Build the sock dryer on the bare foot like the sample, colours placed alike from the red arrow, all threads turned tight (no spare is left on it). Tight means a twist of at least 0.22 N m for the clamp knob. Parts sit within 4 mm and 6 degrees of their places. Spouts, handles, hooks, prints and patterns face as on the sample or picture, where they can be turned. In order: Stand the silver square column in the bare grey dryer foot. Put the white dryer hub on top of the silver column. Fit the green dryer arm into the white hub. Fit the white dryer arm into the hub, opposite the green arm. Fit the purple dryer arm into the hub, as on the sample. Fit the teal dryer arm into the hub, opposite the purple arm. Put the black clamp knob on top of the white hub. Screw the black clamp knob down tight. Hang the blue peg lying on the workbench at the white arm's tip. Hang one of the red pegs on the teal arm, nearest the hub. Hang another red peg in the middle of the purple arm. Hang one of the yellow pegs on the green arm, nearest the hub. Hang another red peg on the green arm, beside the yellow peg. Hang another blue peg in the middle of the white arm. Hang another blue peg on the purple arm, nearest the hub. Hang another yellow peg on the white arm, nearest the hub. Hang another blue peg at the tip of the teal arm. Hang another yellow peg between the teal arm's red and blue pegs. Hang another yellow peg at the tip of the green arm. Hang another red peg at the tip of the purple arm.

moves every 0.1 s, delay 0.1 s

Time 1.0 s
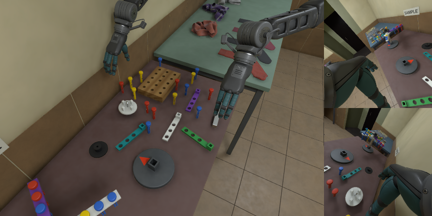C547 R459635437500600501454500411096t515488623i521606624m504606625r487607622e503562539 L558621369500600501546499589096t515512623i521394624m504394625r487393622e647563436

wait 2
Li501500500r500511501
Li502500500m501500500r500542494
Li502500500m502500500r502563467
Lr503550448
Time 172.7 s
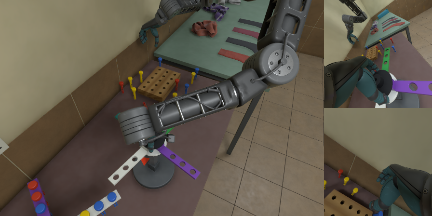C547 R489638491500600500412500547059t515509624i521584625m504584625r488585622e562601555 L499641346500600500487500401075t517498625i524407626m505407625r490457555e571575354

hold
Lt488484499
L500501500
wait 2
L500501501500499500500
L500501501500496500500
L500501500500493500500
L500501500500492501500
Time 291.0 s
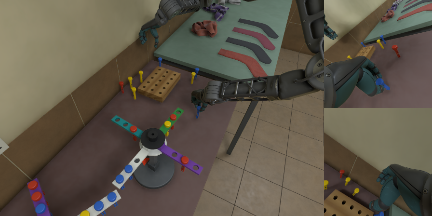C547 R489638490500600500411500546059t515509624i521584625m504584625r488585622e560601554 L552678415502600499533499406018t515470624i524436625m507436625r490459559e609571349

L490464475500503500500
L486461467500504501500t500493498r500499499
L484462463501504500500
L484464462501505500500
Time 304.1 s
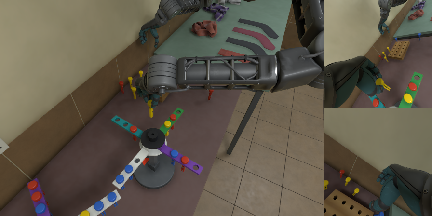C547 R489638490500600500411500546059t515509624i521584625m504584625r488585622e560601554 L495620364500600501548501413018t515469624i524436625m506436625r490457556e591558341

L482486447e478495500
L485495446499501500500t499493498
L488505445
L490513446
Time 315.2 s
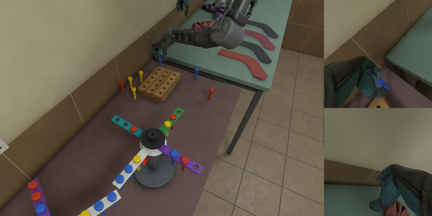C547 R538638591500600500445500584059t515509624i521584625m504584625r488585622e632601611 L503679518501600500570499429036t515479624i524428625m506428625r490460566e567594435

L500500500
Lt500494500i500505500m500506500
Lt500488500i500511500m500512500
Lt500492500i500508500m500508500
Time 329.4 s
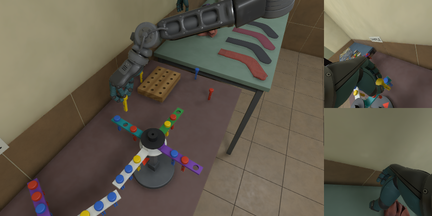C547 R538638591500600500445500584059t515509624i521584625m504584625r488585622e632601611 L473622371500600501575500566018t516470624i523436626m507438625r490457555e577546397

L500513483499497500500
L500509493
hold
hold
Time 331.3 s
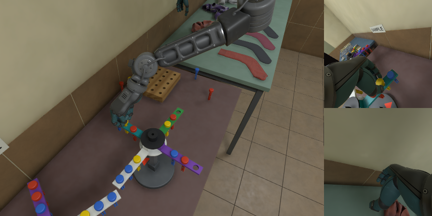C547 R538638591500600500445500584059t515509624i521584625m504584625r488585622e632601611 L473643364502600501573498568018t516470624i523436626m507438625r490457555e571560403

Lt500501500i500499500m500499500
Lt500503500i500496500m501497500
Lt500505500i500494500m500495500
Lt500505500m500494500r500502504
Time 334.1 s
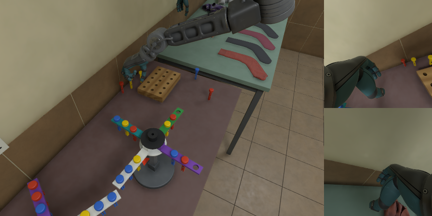C547 R538638591500600500445500584059t515509624i521584625m504584625r488585622e632601611 L478640425500600499597499476035t515478624i524428626m507428625r490460566e578551398

L500512554501520500500
L499513552501520500500
L499514550500520500500
L498515546500520500500e483520514
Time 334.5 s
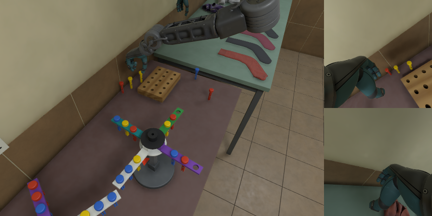C547 R538638591500600500445500584059t515509624i521584625m504584625r488585622e632601611 L477645446500600499587499450035t515478624i524428626m507428625r490460566e573560403

L498517543500520500500
L498519540501519500500
L499520537501519500500
L499522534500520500500
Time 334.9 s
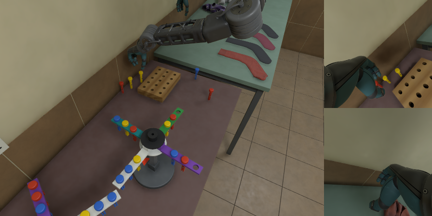C547 R538638591500600500445500584059t515509624i521584625m504584625r488585622e632601611 L477653463500600500570500429035t515478624i524428626m507428625r490460566e566569410

L498522532500520500500
L498524530500520500500
L499525528500520500500
L499528526500520500500
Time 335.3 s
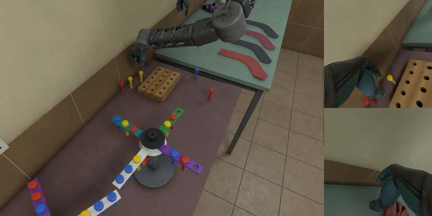C547 R538638591500600500445500584059t515509624i521584625m504584625r488585622e632601611 L476662475501600500548500412035t515478624i524428626m507428625r490460566e559577420

L499528524500519500500
L499527519500515500500
L499522513500510500500
L499514506500505500500
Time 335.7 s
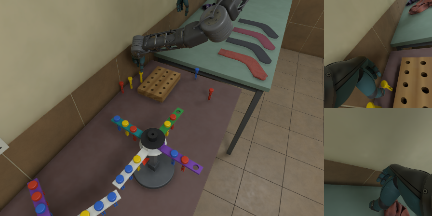C547 R538638591500600500445500584059t515509624i521584625m504584625r488585622e632601611 L475673483501600500528500404035t515478624i524428626m507428625r490460566e552584432

hold
L500501499
hold
hold
hold
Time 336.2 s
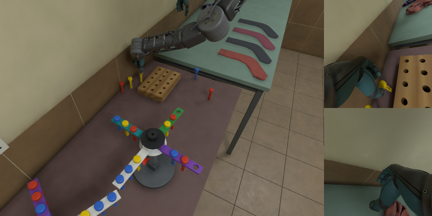C547 R538638591500600500445500584059t515509624i521584625m504584625r488585622e632601611 L475674483501600500527500404035t515478624i524428626m507428625r490460566e552584433

hold
L500506500
L500511500499501500500
L501513501
L500511501
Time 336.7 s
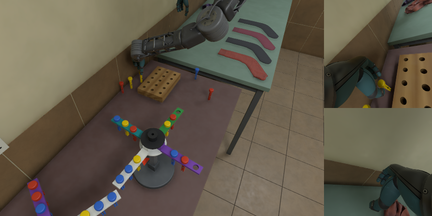C547 R538638591500600500445500584059t515509624i521584625m504584625r488585622e632601611 L475678483501600500526499403035t515478624i524428626m507428625r490460566e551586436

L500507500
hold
hold
Lt500493500i500507500m500506500
Lt500497500i500502500m500501500
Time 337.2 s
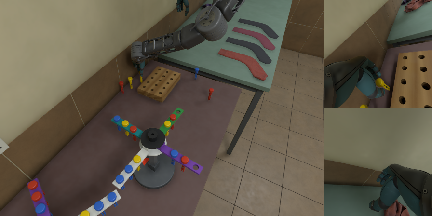C547 R538638591500600500445500584059t515509624i521584625m504584625r488585622e632601611 L475680483501600500526499403035t515478624i524428626m507428625r490460566e551586437

Lt500493499i500504499m500503499r500500499
Lt500495500i500506500m500505500r500500501
Lt500496500i500505500m500505500r500500501
Lt500497500i500505500m500504500
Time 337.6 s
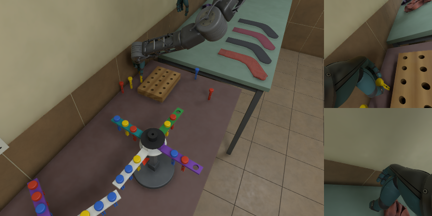C547 R538638591500600500445500584059t515509624i521584625m504584625r488585622e632601611 L475680483501600499526499403021t515471624i524435626m507434625r490460566e551586437

Lt500500499i500501500m499500500
Lt500495498i500503499m500502499r500500499
Lt501491498i499504499m500503499r500500497
hold
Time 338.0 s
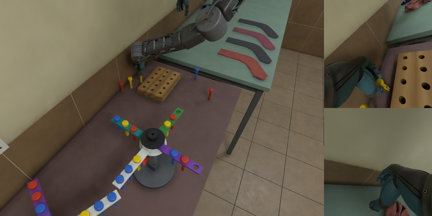C547 R538638591500600500445500584059t515509624i521584625m504584625r488585622e632601611 L475680483501600499526499403019t515471624i524437626m506435625r490460566e551586437

Li499504499m500503499r500500497
Lm500504499r500500497
Li499505498r500500497
Lr500500497
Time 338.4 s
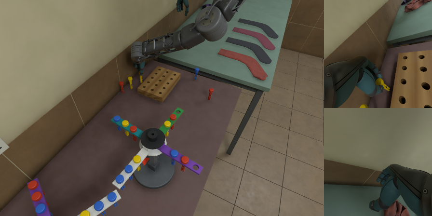C547 R538638591500600500445500584059t515509624i521584625m504584625r488585622e632601611 L475680483501600499526499403018t515470624i524437626m507436625r490460562e551586437

hold
Lr500499497
L501495498
L502484495
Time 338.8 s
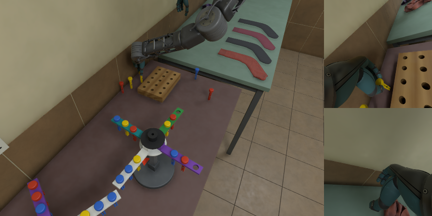C547 R538638591500600500445500584059t515509624i521584625m504584625r488585622e632601611 L475679483501600499526499403018t515470624i524437625m507436625r490459558e551586436

L505473485r500499498
L509466474500501501500e514480464
L513464464e517476460
L516465459501501500500
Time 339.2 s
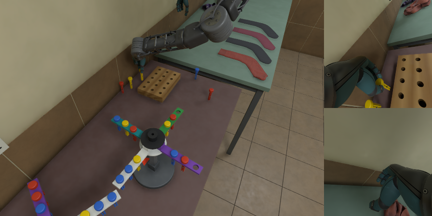C547 R538637591500600500445500584059t515509624i521584625m504584625r488585622e632601611 L478668476500600499525499403018t515470624i524437625m507436625r490458556e557579423

L517468458501502499500
L518471457
L518473456
L519474454500501500500
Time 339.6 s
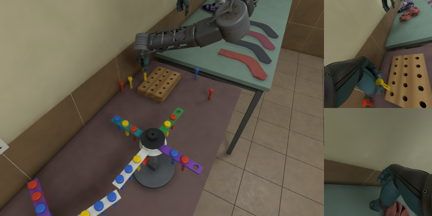C547 R538638591500600500445500584059t515509624i521584625m504584625r488585622e632601611 L485655460500600500523500403018t515470624i524437625m507436625r490458556e566569410

L520475454
L520476454500502499500
L520477454
L521477454
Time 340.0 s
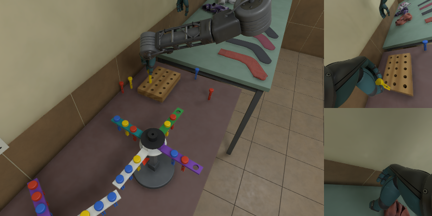C547 R538638591500600500445500584059t515509624i521584625m504584625r488585622e632601611 L493645441500600500521500402018t515470624i524437625m507436625r490458556e575558401

L521476454500501500500
L522476454
L521475455
L521475455500501500500
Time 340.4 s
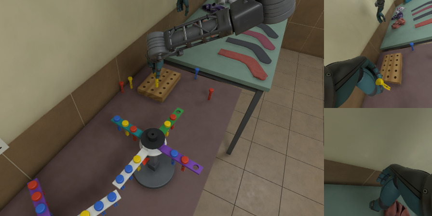C547 R538638591500600500445500584059t515509624i521584625m504584625r488585622e632601611 L502635423500600500520500402018t515470624i524437625m507436625r490458556e582543395

L522475455
L522476455500501499500
L522477454501501499500
L522480453501502500500i500504499m499504498r500499500
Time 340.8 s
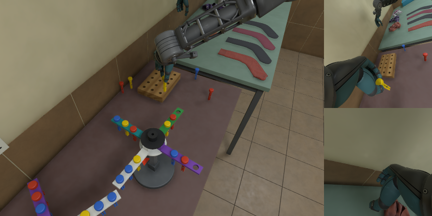C547 R538638591500600500445500584059t515509624i521584625m504584625r488585622e632601611 L511625405500600499519500402018t515470624i524437625m507436625r490458556e586529393

L522486452500502500500
L522494452500502499500
L518503459500502499500
L512511472
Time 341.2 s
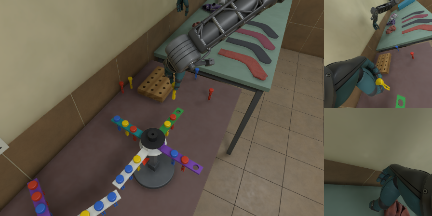C547 R538638591500600500445500584059t515509624i521584625m504584625r488585622e632601611 L520620386500600500517500401018t515470624i524437625m506436625r490457556e587525393

L507513485
L503508494
hold
L499500500
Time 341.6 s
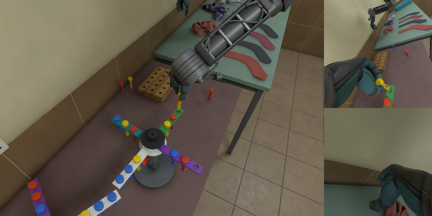C547 R538638591500600500445500584059t515509624i521584625m504584625r488585622e632601611 L522624380500600500516500401018t515470624i524437625m506436625r490457556e586529393

hold
L500501500
hold
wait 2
L499504501499501500500
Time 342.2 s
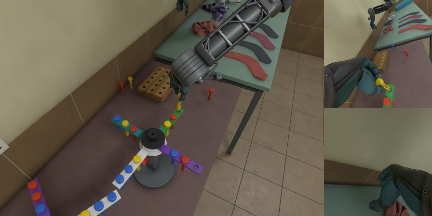C547 R538638591500600500445500584059t515509624i521584625m504584625r488585622e632601611 L522624380500600500516500401018t515470624i524437625m506436625r490457556e586529393

L499508501498502500500
L499511501
L499511501
L499516500
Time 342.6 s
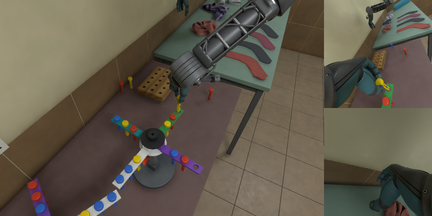C547 R538638591500600500445500584059t515509624i521584625m504584625r488585622e632601611 L522628380500600498514498401018t515470624i524437625m506436625r490457556e586532394

L499523500
L500530500
L500531500
L500526500
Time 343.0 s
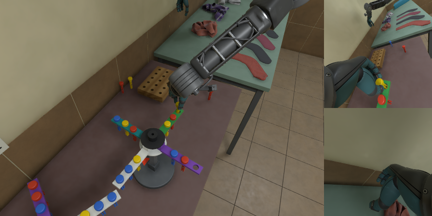C547 R538638591500600500445500584059t515509624i521584625m504584625r488585622e632601611 L522639380500600498514499401018t515470624i524437625m506436625r490457556e584542395

L500519500t500494499i499503500m500502500
L500510500t500498500i500501500m500501500
Lt500501500i500499500m500499500
Lt500503500i500497500m500497500
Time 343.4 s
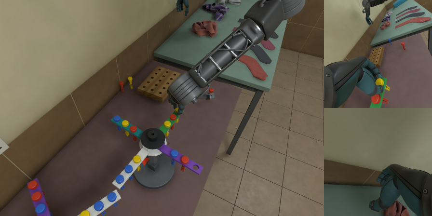C547 R538638591500600500445500584059t515509624i521584625m504584625r488585622e632601611 L522644380500600498514498401020t515471625i524436626m506436625r490457556e583547396

Lt500504500i500495500m500495500
hold
Lt500503500i500497500m500498500r500502504
Lr500501505
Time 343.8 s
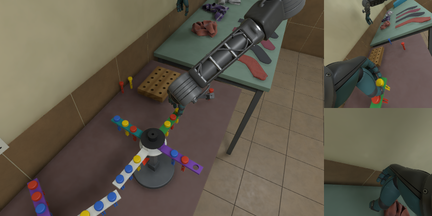C547 R538638591500600500445500584059t515509624i521584625m504584625r488585622e632601611 L522644380500600498514498401028t515475625i524431626m506431625r490458557e583547396

Lr500501505
Lm501499500r500501506
hold
Lr500501504
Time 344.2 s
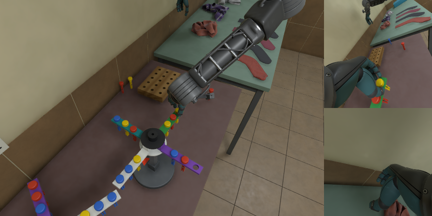C547 R538638591500600500445500584059t515509624i521584625m504584625r488585622e632601611 L522644380500600498514498401030t515476624i524431626m506430625r490460564e583547396

hold
hold
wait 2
Le503506500
Le506511501
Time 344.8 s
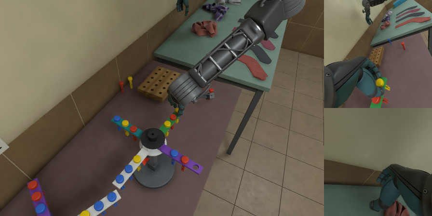C547 R538638591500600500445500584059t515509624i521584625m504584625r488585622e632601611 L522643380500600498514498401030t515476624i524431626m507430625r490460566e583547396

L501501500e508513502
Le508513503
Le506515503
L500500499e507517505
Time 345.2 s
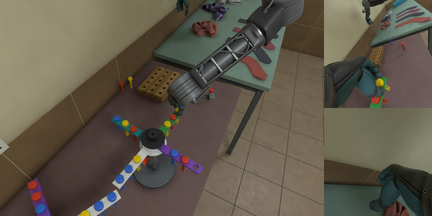C547 R538638591500600500445500584059t515509624i521584625m504584625r488585622e632601611 L522644380500600498514498401030t515476624i524431626m507430625r490460566e587553397

Le508519506
Le508521507
L500500500499500499500e506522508
Le505523510
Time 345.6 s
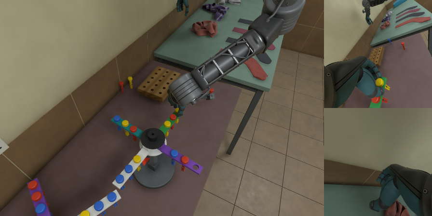C547 R538638591500600500445500584059t515509624i521584625m504584625r488585622e632601611 L522644380500600498514498401030t515476624i524431626m507430625r490460566e589561400

Le503523511
Le502524513
Le500524514
Le498524515
